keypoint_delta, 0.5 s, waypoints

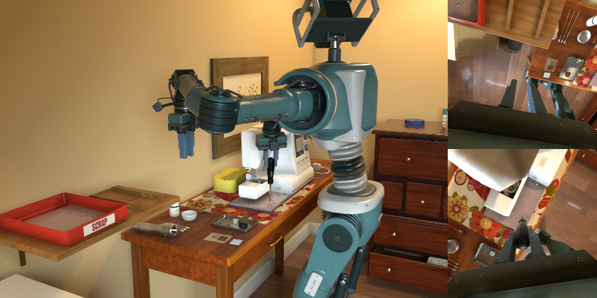R 174 427 1710, 1 97 26, 98 -6 17, 25. L -112 287 1286, 0 100 1, 48 0 88, 24. Base. Camera 1382, 0 21 98, 100 2 0

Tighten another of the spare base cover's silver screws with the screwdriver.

R498501498540502490462497511 L500500500503500504498500497 B500500500
